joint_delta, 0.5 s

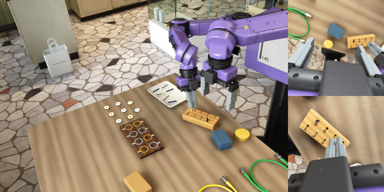R joints 91 43 96 102 65 99 139, 516 -104 84, 9 24 -97, 94 -34 1, 4. L joints 140 0 36 61 10 -103 63, 568 68 236, 0 0 -100, 0 -100 0, 94. Torso joints 621. Camera 1116 541 778, -41 -70 -59, -81 57 -10

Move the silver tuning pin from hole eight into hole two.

R471462519565461502600496 L499500500504497506498500 T503
